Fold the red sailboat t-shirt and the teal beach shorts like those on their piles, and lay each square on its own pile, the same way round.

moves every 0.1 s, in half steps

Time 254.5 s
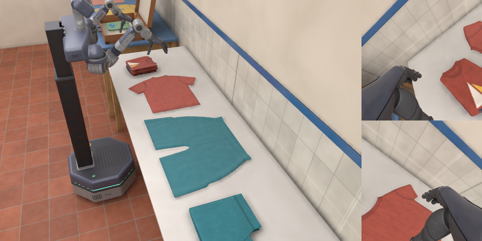C538 R458737745501600505595498531096t515488623i521606624m504606625r487607622l472604602e381742726 L398736832500600500406500467096t515512623i521394624m504394625r487393622l472396602e316737821

R514464503520508496500e530504497
R513456504523508495500e535502497
R513448504525508494500e540504494
R513442504530508493500e545504492
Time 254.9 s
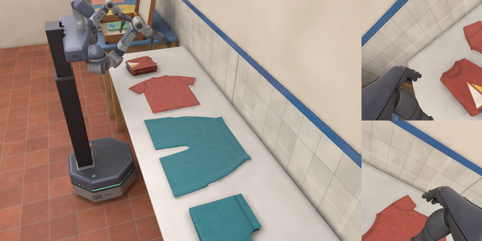C538 R462727748506597522596488524096t515488623i521606624m504606625r487607622l472604602e388743725 L398736832500600500406500467096t515512623i521394624m504394625r487393622l472396602e316737821

R511436506532508492500e550504489
R506432506534506492500e556506485
R503430505534504492500e561506480
R497430503532500492500e567504476
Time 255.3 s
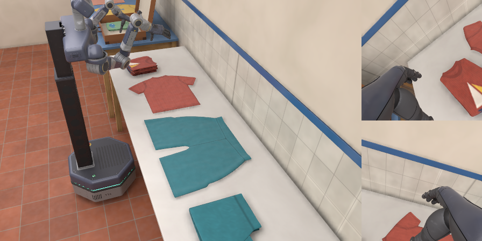C538 R464712750513588545596477515096t515488623i521606624m504606625r487607622l472604602e400744722 L398736832500600500406500467096t515512623i521394624m504394625r487393622l472396602e315737821

R491432501530498491500e571504471
R488436498528496492500e573502465 L499498497
R489446494524496491500e579504453
R492456485516496489500e582504443
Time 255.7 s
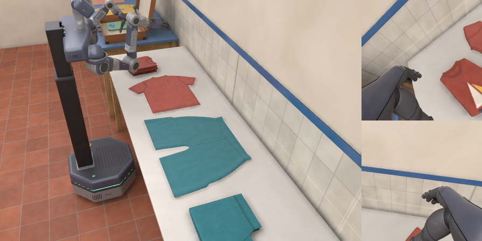C538 R462699751518577561594468512096t515488623i521606624m504606625r487607622l472604602e417745714 L398736832500600500406500467096t515512623i521394624m504394625r487393622l472396602e316737821

R499468477509496486500e578502437
R508474469504498482500e576500430
R515480461499500478500e573500421
R522486453493500477500e566498415
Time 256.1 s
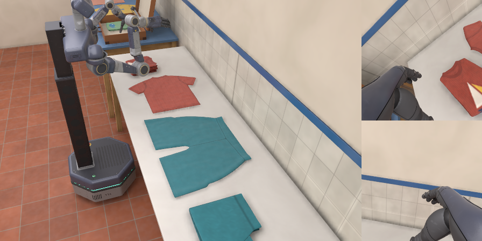C538 R465694744529573562588454513096t515488623i521606624m504606625r487607622l472604602e434745699 L398736832500600500406500467096t515512623i521394624m504394625r487393622l472396602e315737821

R526492448489502475500e560496408
R527502446487502477500e551496403
R524510447484502480500e545496397
R522520446480502483500e536494392
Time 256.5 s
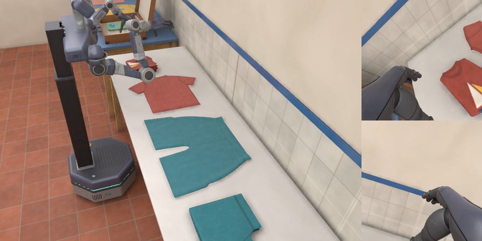C538 R471695732542574552580442518096t515488623i521606624m504606625r487607622l472604602e446744677 L398736832500600500406500467096t515512623i521394624m504394625r487393622l472396602e315737821

R520530446477502486500e527494389
R518540445476502490500e516494387
R517550442475502494500e506494388
R516558440475500500500e497494389
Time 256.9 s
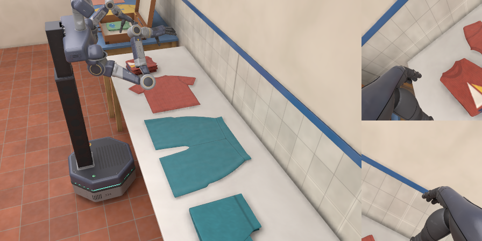C538 R476705720548579537576441528096t515488623i521606624m504606625r487607622l472604602e450742653 L398736832500600500406500467096t515512623i521394624m504394625r487393622l472396602e315737821

R512566439475500504500e487494388
R508570437477502507500e478494396
R503572434477504511500e472494402
R497576432478504514500e465492408
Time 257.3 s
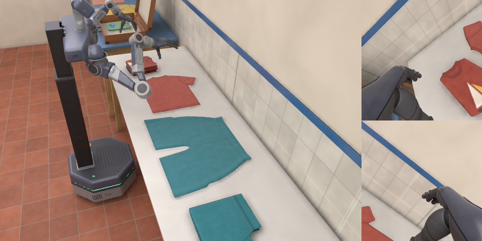C538 R477720708544587523579450535096t515488623i521606624m504606625r487607622l472604602e445741629 L398736831500600500406500467096t515512623i521394624m504394625r487393622l472396602e315737821

R493576432480502516500e460492413
R489574433483504520500e456492418
R484572435485504520500e453492427
R479568438487504521500e451494433
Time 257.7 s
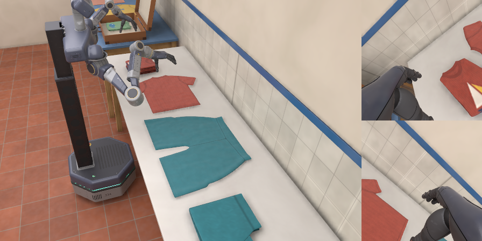C538 R475737693532594510586467539096t515488623i521606624m504606625r487607622l472604602e435740611 L398736831500600500406500467096t515512623i521394624m504394625r487393622l472396602e315737821

R475564443489504520500e450494441
R473558447491506520500e453494451
R472554451493506521500e455494458
R470548456496506520500e456494460
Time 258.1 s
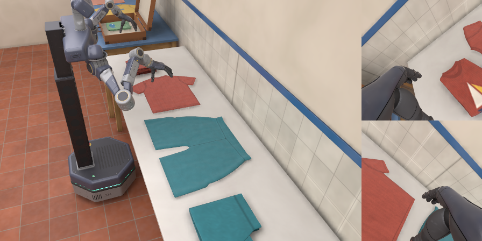C538 R468752680515599502592485537096t515488623i521606624m504606625r487607622l472604602e424739599 L398736831500600500406500467096t515512623i521394624m504394625r487393622l472396602e315737821

R471542461496504518500e458494467
R471534467497504516500e465494473
R473528474499504515500e469496479
R478524478501504511500e473496485
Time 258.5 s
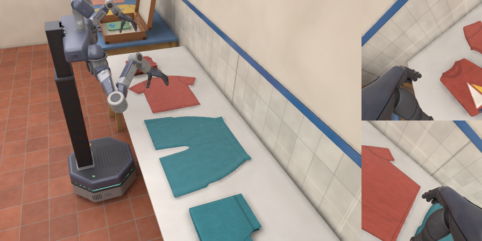C538 R461759673504600500594496534096t515488623i521606624m504606625r487607622l472604602e416738593 L398736831500600500406500467096t515512623i521394624m504394625r487393622l472396602e315737821

R483518482499504508500e479498487
R487512487500502506500e487496494
R492506493
R495502496499500502500
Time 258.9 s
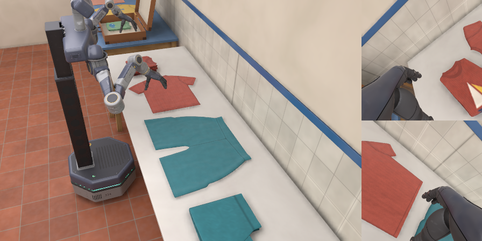C538 R459762671500600500595500532096t515488623i521606624m504606625r487607622l472604602e412737591 L398736831500600500406500467096t515512623i521394624m504394625r487393622l472396602e316737821

hold
hold
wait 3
R497498497
hold
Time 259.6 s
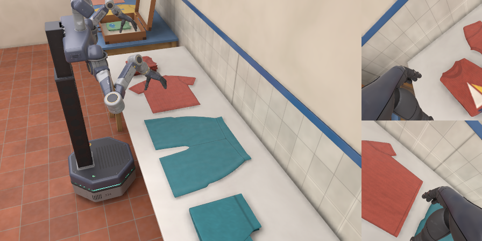C538 R459762671500600500595500532096t515488623i521606624m504606625r487607622l472604602e412737591 L398736831500600500406500467096t515512623i521394624m504394625r487393622l472396602e316737821

hold
hold
R498504499t500506501i500494501m500493500r500493500l500495503 L506510487t500494501i500506501m500507500r500507500l500505503
R498510499t500512501i500488501m500488500r500488500l500491505 L514520477t500489501i500512501m500512500r500512500l500509505
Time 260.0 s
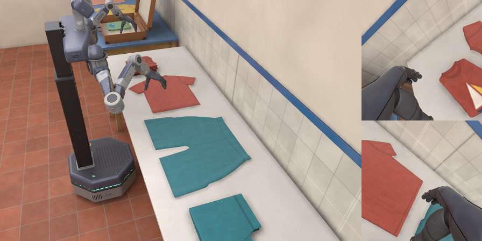C538 R459762670500600500595500532096t515490624i521604625m504605625r488605622l472603603e412737591 L398737831500600500406500466096t515511624i521396625m504396625r488395622l472397603e316737821

R498512499t500512501i500486501m500488500r500488500l501491504 L518526470t500488501i500514501m500512500r500512500l500509504
R498512499t500512500i500489500m500488500r500488500l501490504 L520528466t500487500i500511500m500512500r500512500l501510504
R498514499t500512500i500489500m500488500r500488500l500492503 L518530464t500488500i500511500m500512500r500512500l501508503
R499514497t500512500i500489500m500488500r500488500l500487502 L519530462t500488500i500511500m500512500r500512500l500513502
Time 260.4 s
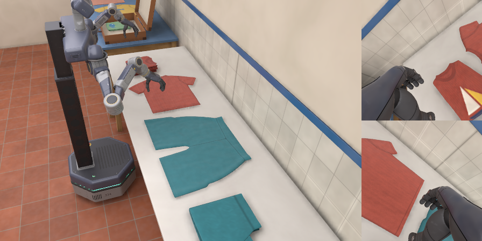C538 R459766671500600500595500532062t515508624i521585626m504586625r488586622l472589609e411740591 L403745823500600500406500467062t515492624i521415626m504414625r488414622l473411609e318741821

R499516497t500512500i500489500m500488500r500488500l500486501 L520532460t500488500i500511500m500512500r500512500l500513501e509516497
R498518499t500511500i500488500m500488500r500488500 L520534458t500489500i500512500m500512500r500512500l500510499e509516497
R498518499t500510500i500489500m500489500r500489500l500491499 L519536456t500490500i500511500m500511500r500511500l500509499e513518498
R498518499t500508500i500494500m500495500r500495500l500497500 L518536451t500492500i500506500m500505500r500505500l500504500e518522497
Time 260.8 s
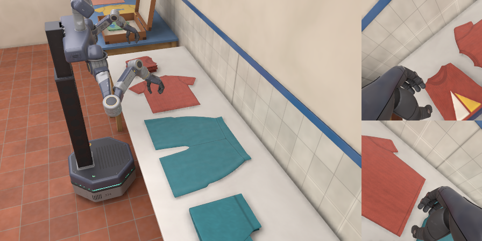C538 R459770671500600500595500532034t515521625i521570626m504571625r488571622l473574609e409742591 L408753813500600500406500467034t515479625i521430626m504429625r488429622l473426609e321745820

R498518499t500503500i500497500m500496500r500497500l500496500 L518538451t500497500i500503500m500503500r500503500l500504500e516522497
R498518499t500499500i500498500m500499500 L518538451t500501500m500501500
R498520499t500504499i500496499m500497499 L518538447t500496499i500504499m500503499
R499520497t500502500i500500499m500499500 L516538444t500498500i500500499m500501500
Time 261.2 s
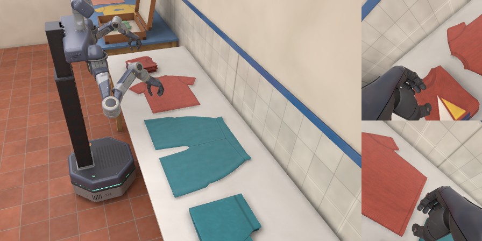C538 R459774671500600500595500532030t515523624i521568625m504569625r488570622l472572609e407745591 L412760804500600500406500467030t515477624i521432625m504431625r488430622l473429609e325750819

R497520497i500501500 L516538444500502500500i500499500
R498520499 L515538444
R497520501 L515538444e527518496
R498522499 L515538444e530516497
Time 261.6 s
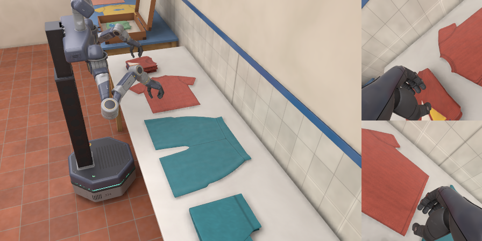C538 R459778670500600500595500532029t515525624i521569625m504569625r488570622l472571609e404747591 L416769791500600500406500467029t515475624i521431625m504431625r488430622l473429609e331754818

R498522499501500498500 L513536443e535518495
R498522499 L513536443501500498500e538520494
R498520499 L513534443e541520491
R498520499 L511534442e542520489
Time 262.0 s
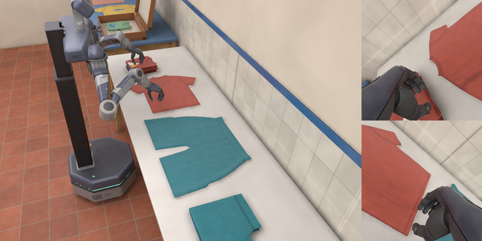C538 R459784670500600500595500533029t515525624i521569625m504569625r488570622l472571609e402750592 L420778777500600500406500467029t515475624i521431625m504431625r488430622l473429609e339759817

R498520499 L509534442
R498520499 L504532442
R498520499 L498530442
R498520499 L494530443
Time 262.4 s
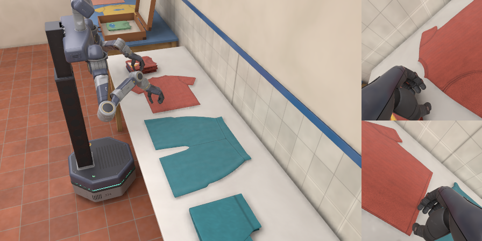C538 R459789670500600500595500532029t515525624i521569625m504569625r488570622l472571609e399752592 L420785764500600500405500467029t515475624i521431625m504431625r488430622l473429609e348764813

R496518499 L491528444
R498518499 L489526444e536518480
R498518499 L487526445
R498516499 L486524447
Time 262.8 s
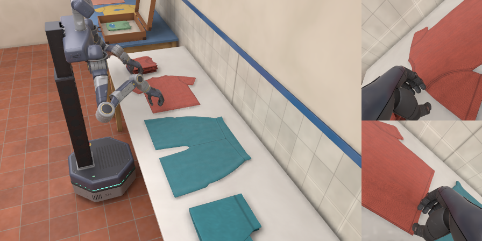C538 R459793670500600500595500532029t515525624i521569625m504569625r488570622l472571609e397754593 L419791754501600500405501467029t515475624i521431625m504431625r488430622l473429609e356768808

R497516501e498500499 L483522450
R497514501 L482520452
R498514499 L484518454
R498512499 L485518457
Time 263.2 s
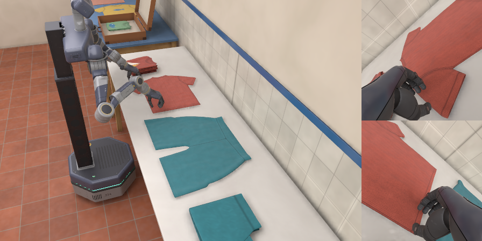C538 R459796670500600500595500532029t515525624i521569625m504569625r488570622l472571609e396755593 L415795743501600500406501467029t515475624i521431625m504431625r488430622l473429609e362773802

R497510501 L485516461
R497510501 L487512468
L492506480
hold
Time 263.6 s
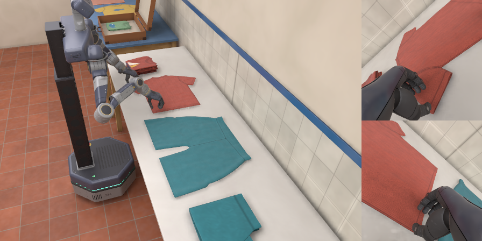C538 R459798670500600500595500532029t515525624i521569625m504569625r488570622l472571609e395756593 L413798736500600500405500467029t515475624i521431625m504431625r488430622l473429609e365776796

hold
L497500501
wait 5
R497504501 L497504501
R497510501 L497510501
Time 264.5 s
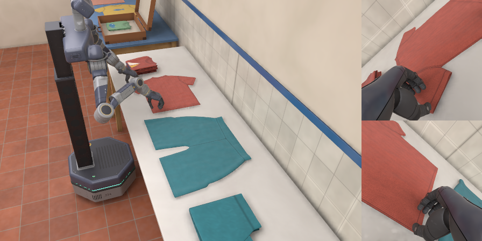C538 R458799670500600500595500533029t515525624i521569625m504569625r488570622l472571609e395756593 L413799736500600500405500467029t515475624i521431625m504431625r488430622l473429609e364776797

R497512501 L497514501
R497514501 L497514501
R498516499 L498516499
R498516499 L498516499
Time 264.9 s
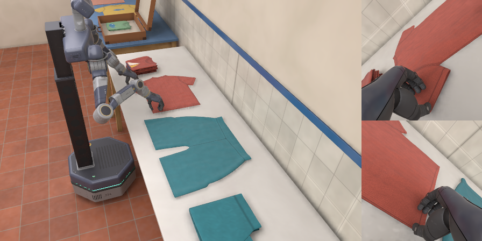C538 R458803670500600500595500532029t515525624i521569625m504569625r488570622l472571609e394757593 L413802736500600500405500467029t515475624i521431625m504431625r488430622l473429609e363775798

R498514499 L497514501
R497510501 L497510501
R497506501 L498506499
Rm500501500
